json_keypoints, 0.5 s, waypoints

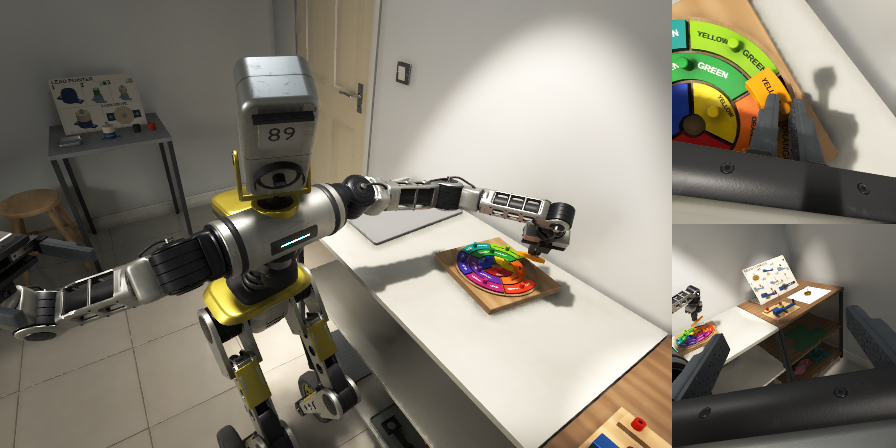R 162 -398 451, 73 68 -7, 68 -73 3, 110. L 355 705 100, -24 43 -87, 87 49 0, 11. Base. Camera 659 -355 786, -63 54 -55, 64 77 3
{"right": {"points": [74.6, -479.6, 459.6, 118.1, -350.6, 449.3, 206.6, -445.7, 453.0]}, "left": {"points": [383.8, 653.2, 204.8, 368.0, 712.5, 100.5, 341.1, 697.2, 100.5]}, "base": [0.0, 0.0, 0.000]}

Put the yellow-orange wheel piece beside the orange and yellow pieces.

{"right": {"points": [74.5, -479.6, 459.5, 118.0, -350.7, 449.2, 206.6, -445.8, 453.0]}, "left": {"points": [408.9, 647.5, 190.8, 376.7, 699.0, 86.8, 361.6, 685.8, 86.9]}, "base": [-0.1, 0.0, 0.000]}
